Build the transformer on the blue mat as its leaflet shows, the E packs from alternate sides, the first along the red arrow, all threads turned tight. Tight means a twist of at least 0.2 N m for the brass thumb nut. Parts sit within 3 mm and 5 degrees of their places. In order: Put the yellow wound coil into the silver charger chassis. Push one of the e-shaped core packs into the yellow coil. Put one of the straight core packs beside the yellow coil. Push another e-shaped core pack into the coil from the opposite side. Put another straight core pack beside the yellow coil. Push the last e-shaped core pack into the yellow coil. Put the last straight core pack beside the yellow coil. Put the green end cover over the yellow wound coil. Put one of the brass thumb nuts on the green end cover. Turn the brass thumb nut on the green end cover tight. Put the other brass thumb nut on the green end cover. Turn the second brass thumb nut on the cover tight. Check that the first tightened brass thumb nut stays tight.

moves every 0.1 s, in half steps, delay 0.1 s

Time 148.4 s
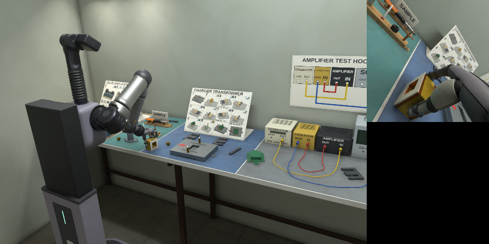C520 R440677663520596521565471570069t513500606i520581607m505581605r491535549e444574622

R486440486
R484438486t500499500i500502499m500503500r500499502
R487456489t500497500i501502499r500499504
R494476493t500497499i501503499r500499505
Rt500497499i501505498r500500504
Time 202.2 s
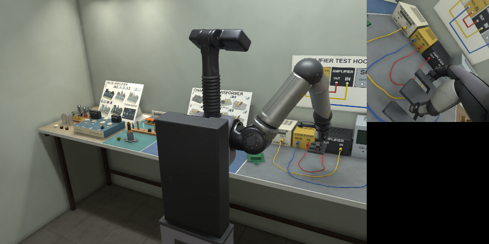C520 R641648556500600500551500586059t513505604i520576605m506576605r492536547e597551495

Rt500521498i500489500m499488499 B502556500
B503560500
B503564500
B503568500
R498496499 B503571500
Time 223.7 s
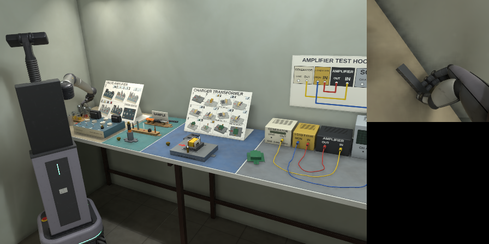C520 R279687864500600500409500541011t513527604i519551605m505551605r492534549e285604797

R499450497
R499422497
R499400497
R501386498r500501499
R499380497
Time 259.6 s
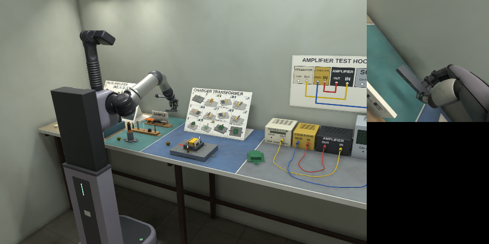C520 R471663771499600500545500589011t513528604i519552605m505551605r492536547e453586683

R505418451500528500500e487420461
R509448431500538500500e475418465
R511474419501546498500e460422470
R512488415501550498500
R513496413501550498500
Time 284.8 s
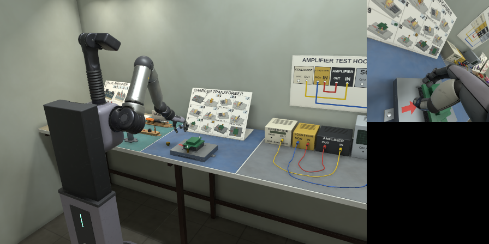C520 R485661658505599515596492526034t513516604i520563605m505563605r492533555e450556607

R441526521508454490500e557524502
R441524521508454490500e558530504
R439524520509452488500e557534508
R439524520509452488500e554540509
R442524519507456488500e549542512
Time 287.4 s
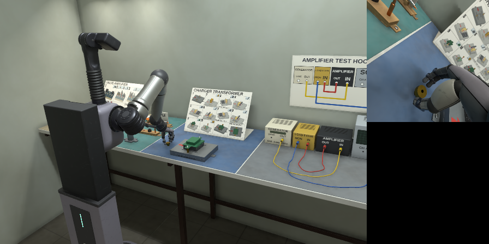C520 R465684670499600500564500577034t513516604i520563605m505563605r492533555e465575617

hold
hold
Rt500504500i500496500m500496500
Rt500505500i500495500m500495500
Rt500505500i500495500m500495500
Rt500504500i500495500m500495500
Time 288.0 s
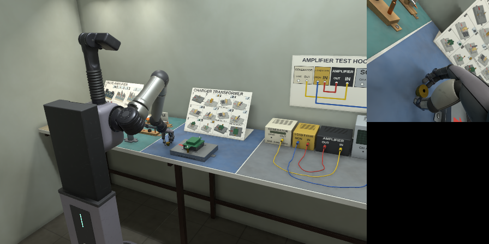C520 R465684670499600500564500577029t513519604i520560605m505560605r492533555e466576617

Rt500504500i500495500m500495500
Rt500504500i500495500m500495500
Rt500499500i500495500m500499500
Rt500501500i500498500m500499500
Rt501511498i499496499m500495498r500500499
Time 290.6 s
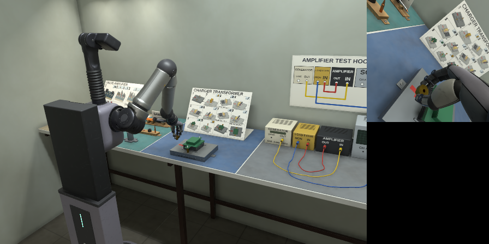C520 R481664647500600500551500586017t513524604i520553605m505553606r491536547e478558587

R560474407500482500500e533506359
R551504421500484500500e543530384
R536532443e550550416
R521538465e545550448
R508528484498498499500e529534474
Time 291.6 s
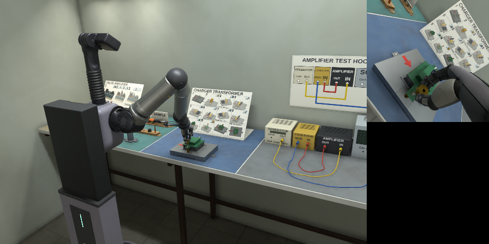C520 R494664627500600500539500592017t513524605i520552606m506553606r491536547e489564557

R500510500
R500516500
R499516502
R499516502
R499514502
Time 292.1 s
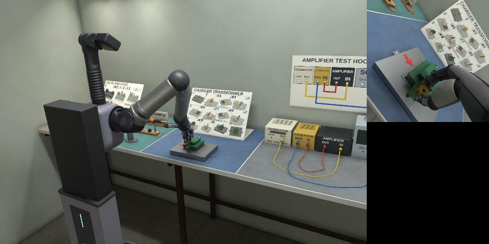C520 R495666627500600500539500592017t513524605i520552606m506553606r491536547e491566557

hold
hold
hold
R497500501500544500500t504529488i497486494m499486494
R500500500500590500500t504530486i497485493m499485493
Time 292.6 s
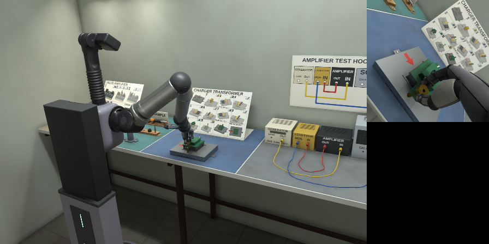C520 R495668627500600500540500592017t513524605i520552606m506553605r491536547e492568557

R500500500500628500500t504531486i497485494e519522558
R500500500498642499500
R500498500498644499500
R500498500498646499500
R501498498498646499500
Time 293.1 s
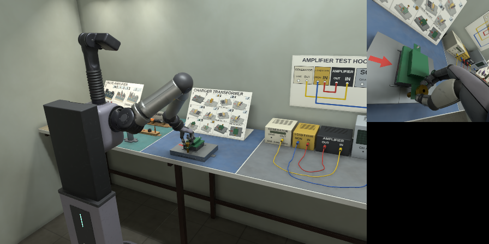C520 R495668627499600500596501529016t513523605i520552605m507553605r491536547e495571568

R498498499499646497500
R498498499499646497500e487524581
R498498499498646499500
R499498497498644499500
R497500497497642501500e452486572
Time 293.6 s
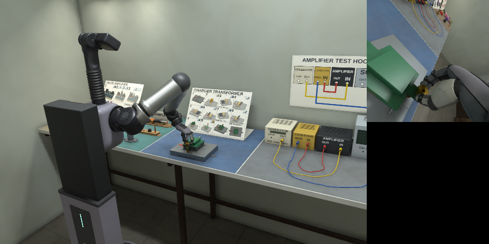C520 R495668627500600500581500442016t513523605i520552605m507553605r491536547e492575587

R497498497497642501500e415460590
R499496497499640497500t504526490i498488496m498488495e396454598
R500496500501612496500t500511498i499496499m499496499e417474576
R501496503504570495500t498500500i500501500m500502500e443488549
R502496501503496497500t498498500i500502500m501503500
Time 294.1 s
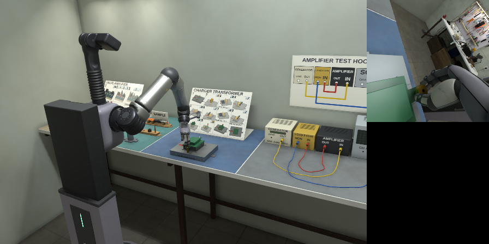C520 R494668627499600499493499400018t515522605i520552605m506552605r491536547e479570603

R502498501503428499500t499498500i500503500m501504500
R501498503500380500500t499497500i500504500m501504500
R499496502500358500500t499496499i500506500m500505500r500499503
R499496502500352500500t499498500m499504500r500498505e436448494
R498496499500352500500r500498506
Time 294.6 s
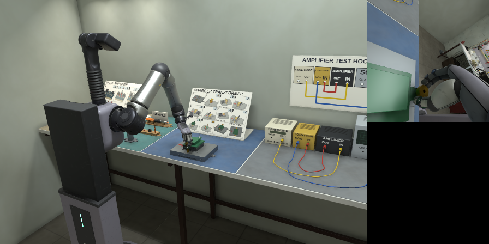C520 R495668627500600500547500412028t513518605i521558605m507559605r491536548e468565607

R497498501500354500500t500501500i499501500r500499505e437452485
R497498501500360500500r500500504e431460491
R496498500500370500500e443470492
R492500497499384502500e498474470
R491500495499394504500t500501500e571482428
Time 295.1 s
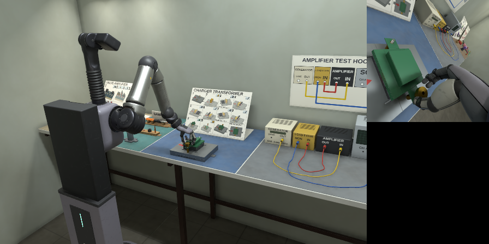C520 R496667628501600500600499490030t513518605i520560605m506560606r491534555e455556605

R494502498499388504500e642494375
R497500501501376503500t500502500i500499500m500498500e675518328
R499498504504364501500t500506500i500495500m500494500e670544299
R497498503504356500500e639566296
R495498502505380498500t500505500i500495500m500494500
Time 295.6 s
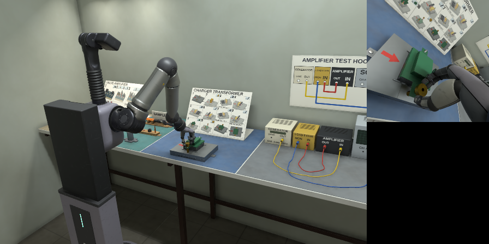C520 R495668627498600498574502567023t513521605i520557605m506557606r491534555e478556581

R495500502505424498500t500501499i500499499m500499499
Rt501513496i499493498m499494497r500500499
Rt502524491i499488496m499489495r500500498
Rt501521493i499489497m499490496
Rt502523492i499489497m500490496r500500498
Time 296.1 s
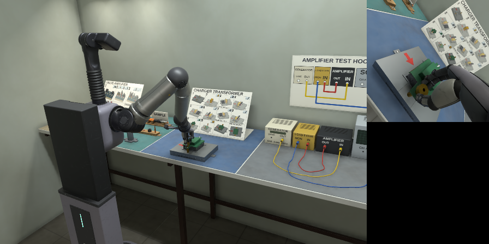C520 R495668627500600500539500592017t513524604i520554605m505554605r491534554e490564562

R497498501500510500500t503527489i498488496m500487495r500500498e501504498
R499498504500550500500t503528488i498487495m500487494r500500498e504506512
R499498504498592499500r500500498
R499498502498626499500r500500498
R501498503496642499500
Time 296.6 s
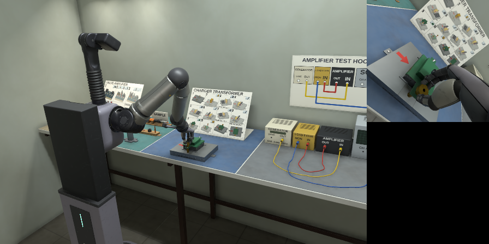C520 R495668627499600501564500577016t511525604i520553604m505554605r491534551e490564563

R502498501498648499500t506528488i498489496r500501498e484504607
R502498501498648499500
R500498500499648497500t506526489i498490497m500489495r500501498
R500498500499648497500
R500496500499648497500t506525490i498491497m500490495r500501498
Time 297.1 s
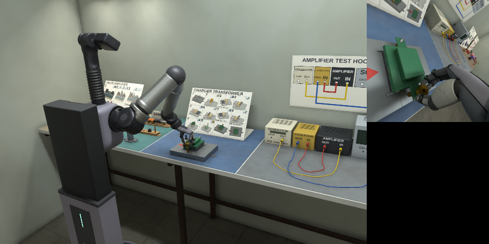C520 R495668627499600500599501488017t511524604i520553605m505553605r491535548e487566583

R500498500498648499500t506524490
R500498500498648499500m499490496
R499498497498648499500e489524547
R499498497496648499500t505526490e457504563
R499498497496640499500t504520494i499493498m500492497e435492572
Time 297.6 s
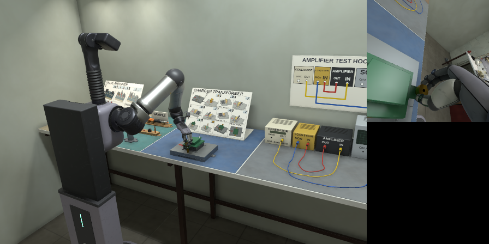C520 R495668627499600500542501409017t513524604i520553605m505553605r491536547e485571595

R500496500499608497500t500506498i500498499m500498499e438490563
R500496500501560498500t499500500i500501500m500502500e449492545
R500496500503484499500t500498500i500503500m500503500
R500498500503420499500t501497500i500504500m500504500
R498496499501376498500t501497500i500504500m500504500
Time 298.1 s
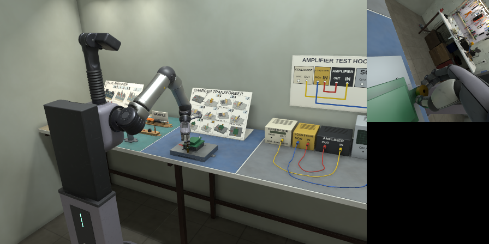C520 R495668627499600500496500400022t511521604i520555605m505556605r491536547e475570606

R497496501501358498500t500497500i500502500e439452499
R497496501500352500500
R497498501500352500500t500499500r500499502e442452485
R497498501500354500500i500501501r500499504
R497498501500360500500t501500500i500502501m501501500r500499505e430464493
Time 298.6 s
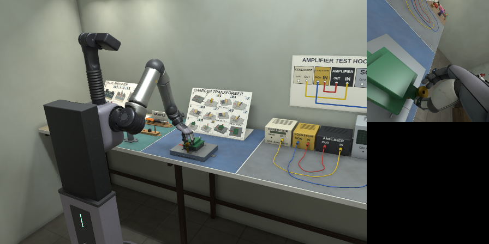C520 R496668627500600500581500442028t512518604i520558605m505559605r491536548e462560606

R494498500500372500500r500499505e448472491
R492500497497386501500t500501500r500499504e514478462
R491502497497394503500e589484420
R494502500499388504500e654500365
R497500503503374503500t500503500i500497500m500498500r500500502e677522320
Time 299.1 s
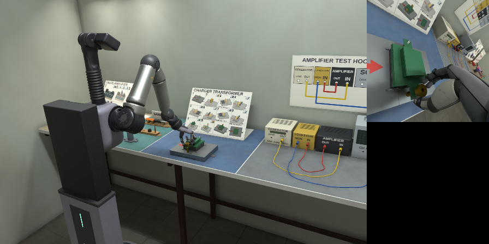C520 R495668627500600499599500515029t513518604i520560606m506560605r491534554e458554601

R497498503504362501500t500505500i500494500m500495500e665548295
R497498503504358500500t500505500e629566300
R495498502505388498500t500505500i500495500m500495500
Rt500502500i499499499m500496500
Rt501509498i499494498m499496499r500500499
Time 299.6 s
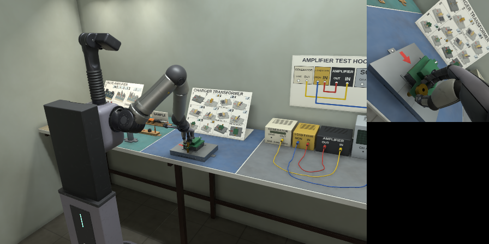C520 R495668627499600500545501589020t513523605i521555606m506555605r491534556e488562565

R497500501500492500500t502519493i498489496m499492496r500500497
Rt502522492i498488496m499491495
R498498499t502523491i498488496m500490495
Rt501519493i498489497m500492497r500500498
Rr500500498
R499498502501516498500r500500498e504504500
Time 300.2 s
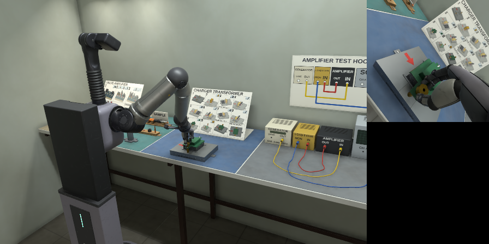C520 R495668627499600500539500592017t513525604i520554605m505554605r491534553e490564561

R499498504500558500500
R499498502500600500500m500491496r500500498
R499498502498630499500t502521492i499489496
R500498500496642499500t503524491i499488496m500490496r500501498
R500498500496646499500t504527489i498487495m500489495r500501498
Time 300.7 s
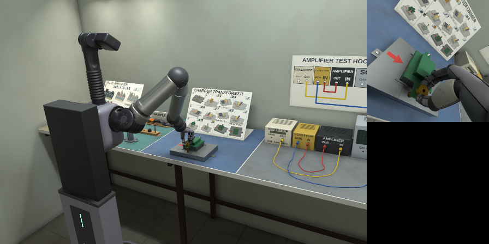C520 R495668628499600501580501560017t511524604i520553605m505554604r491534550e490564567

R501498498498648499500t505529487m500488494
R501498498499648497500t505529488r500501498e473512601
R501498498499648497500t505528488m500489495
R500498500498646499500
R498498499498646499500t505527489i498489496m500490496e500536553
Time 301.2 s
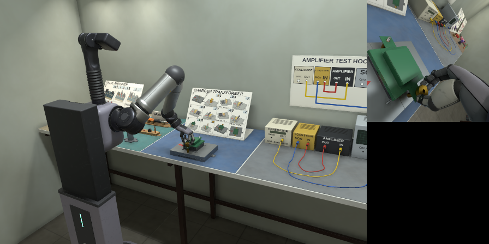C520 R495668627500600500593500463016t511524604i520552605m505553604r491536547e486566587

R499498497500646500500t505525490
R498498495498648499500i498490497m500490496e485522548
R498498495498648499500t505524491m500491496e450498567
R499498497498634499500t503515495i499494498m500495497e430488574
R500496500501600498500t500503500i500499500m499500500e442492559
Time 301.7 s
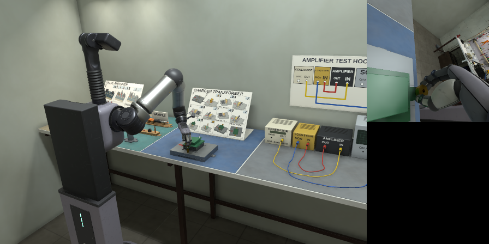C520 R495668627499600499518499402017t512523604i520552605m506553604r491536547e483571598

R500496500503544499500t499500500i500501500m500502500e451492541
R500498500503470499500t499498500i500503500m500503501
R499498502503408499500t500498499i500504499m500504500
R499498502501370498500t501497500i500505500m500505500r500499501e440456508
R497496501501354498500t502497500i500505500r500499504
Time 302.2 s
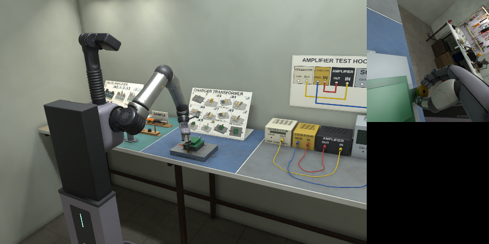C520 R495668627499600500516501401024t510520604i520555605m505557605r491536547e472568607

R497496501500350500500t502499500r500499505e440448489
R497498501500352500500r500500505e439452486
R497498501500356500500r500499505
R497498501500364500500e432466494
R494498498499376502500e469472480
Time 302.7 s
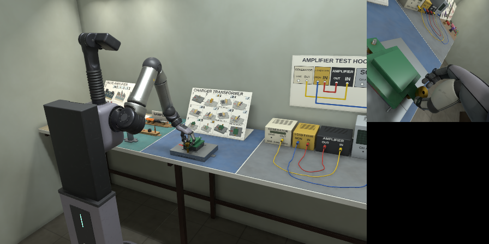C520 R496668628500600500593500463029t512518604i520560605m505560605r491534554e459558606

R492500497499388502500r500500501e541478447
R492502497499392504500t500501500e611488400
R496502500501382503500e664508350
R497500503504368501500t500504500i499496500m500496500e675534309
R497498503504356500500e656558291
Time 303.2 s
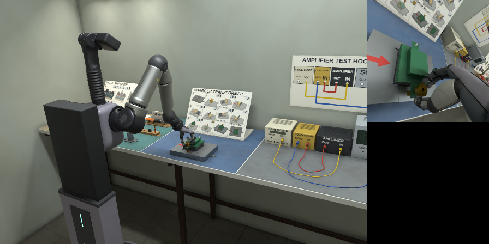C520 R495668627498600498591502542028t513519604i520559605m505560605r491534555e468554593

R495498502505362498500t500504500i500496500e614568312
R495498502503400497500t500503500i500496500m500496500
Rt500503500i500501500m500496500
Rt500503500m500501500
R497498501500494500500t500506499i499496499m500498499
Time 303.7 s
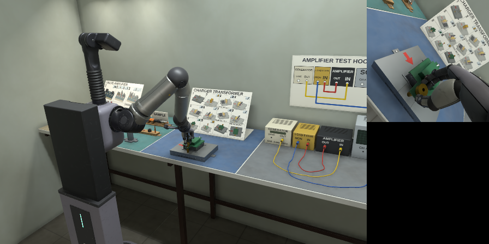C520 R495668627500600500540500592021t513522604i520556605m505555605r491534555e489563562

R497498501t501518495i499490498m500493497r500500498
Rt503525490i499486496m499487495
Rr500500498
Rt502525490i498487496m500487495r500500498
R499498502500510500500r500500498e504506495
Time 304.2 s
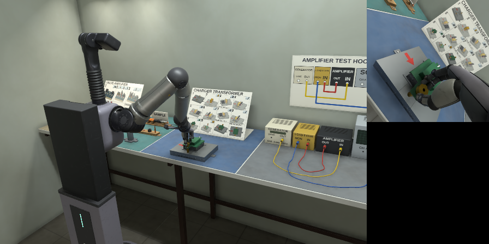C520 R495668627500600500539500592017t513525604i521554605m504554605r491534553e490564561

R499498504500550500500r500500498e508510507
R499498504500594500500r500500498
R499500502498628499500t504526489r500500498e502506571
R500500500498642499500
R500500500498646499500i498489496r500501498
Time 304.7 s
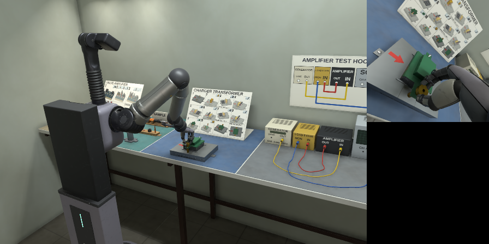C520 R495668627499600500578501563017t511524604i520553605m506554605r491534550e491565565

R500498500498646499500t505525490i498490496r500501498
R501498498498646499500e471508607
R500498500498648499500t505524491i498491497m499489495r500501498
R498498499499648497500
R498498499499648497500e497536561
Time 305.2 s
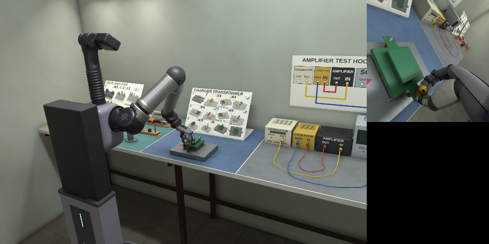C520 R495668627499600500595501468017t512523604i520552605m506553605r491535547e487567586

R498498499498646499500t505525490
R499500497497644501500e492526546
R497500497496644500500e452500566
R499498497496638499500t504520494i499493498m499492497e429486578
R500498500499608497500t501507498i500498499m500498499e433488565
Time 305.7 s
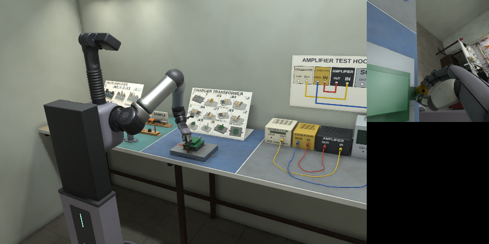C520 R495668627498600499524500403017t513523604i520553605m506553604r491536547e485572597

Rt499500500i500501500m500501500e448492547
R500498500503492499500t499498500i500502500m500503500e433482542
R500498500503426499500t500497500i500503500m500503500
R499498502501378498500t500497500i500505500m500504500
R497496501501358498500t500497500m500504500r500499504e426450505
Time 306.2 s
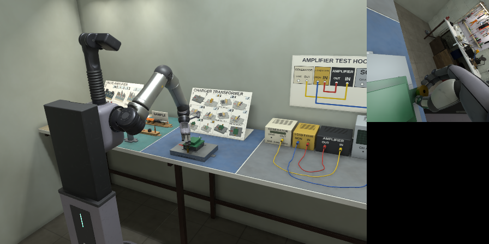C520 R495668627499600501511501401023t512520604i520555605m506556605r491536547e471568608

R498496499500352500500t500498500r500498505
R498496499500352500500t501500500i500502500r500498507e431452490
R497498501500358500500
R497498503501366498500r500500504e414472502
R494498500500382500500t500501500e426482505
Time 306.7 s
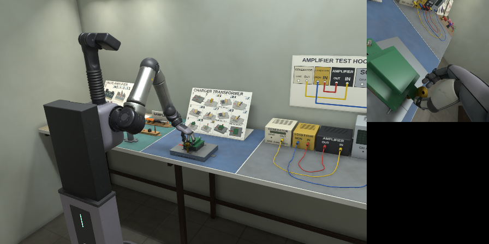C520 R496668628500600500590500457029t513518605i520560605m506560605r491534554e456559608

R492500497497398501500e485482484
R491500495497412503500e557478449
R494502498499418504500e617480415
R497500503501406503500e660492372
R497500503504388501500t500501500e677514333
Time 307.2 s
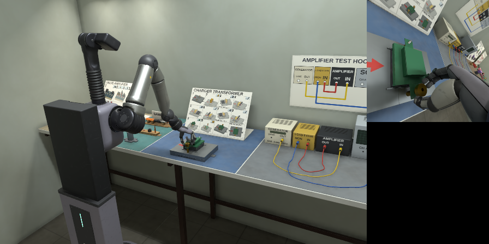C520 R495668627499600499597501523029t513519605i520560605m506560605r491534555e456554602

R496498505504370501500t500505500i500496500m500496500e673540302
R497498503504360500500e643562297
R497498501503382499500t500505500m500496500e598560340
R497500501503424497500t500502500i500496500m500496500
Rt500500499i500500501m500498500
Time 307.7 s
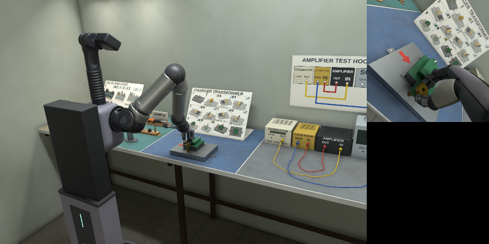C520 R495668627499600499547501588021t513523605i520557605m506556605r491534555e487561568

Rt500512497i499495499m499496499r500500499
Rt502524492i498490497m499491496r500500497
R498498499t503527490i498489496m499489495
Rt503527489i499489496m500488495
R499498502t501522492i499490497m500490496r500500498
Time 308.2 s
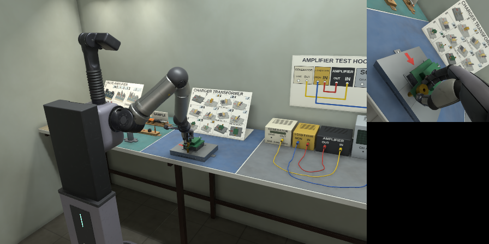C520 R495668627500600500539500592017t514525604i520555605m505555605r491534553e490564562

Rt501519493i499491497m500491496r500500498
Rr500500498
R499498502500528500500r500500498
R501498503500572500500
R501498503500614500500t501521492m500491496r500501498
R501498503498636499500t502524490i498490497m500490496r500501498e476490600
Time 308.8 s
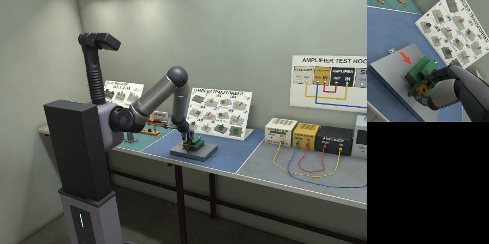C520 R495668627499600500557500582017t513524604i520554605m505554604r491534550e489563564

R502498501498644499500t503528488i498489496m500489495
R502498501498646499500t504529487m500488495r500501498
R502498501499648497500
R501498498498648499500r500501499
R501498498498648499500e491532571
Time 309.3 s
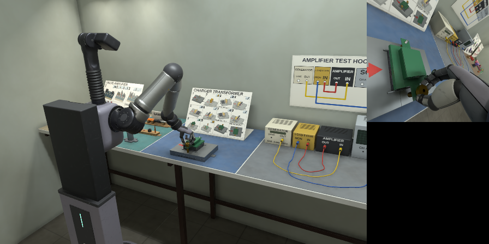C520 R495668628499600501600501508017t511524604i520553604m505554604r491536547e485563584

R501498498498648499500
R501498498498648499500e509544544
R499498497498648499500
R500498496497648501500e487524546
R498498495497648501500t506527489i499491497e453504564
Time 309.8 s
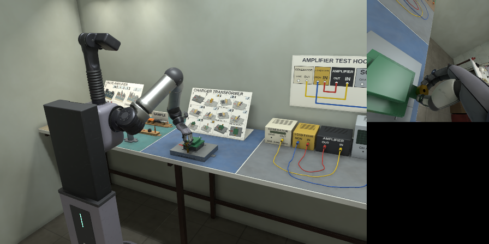C520 R495668628500600501550501414017t510525604i520553604m505554605r491536547e484570596

R499498497498624499500t503514496i499496499m500494498e440494563
R499496497499586497500t499500500i500501500m500501500e452496548
R498496499501520498500t499499500i500502500m500502500e444488543
R501498498503450499500t500498500i500503500m500503500e429474538
R500498500503394499500t501498499i500504500m500504500
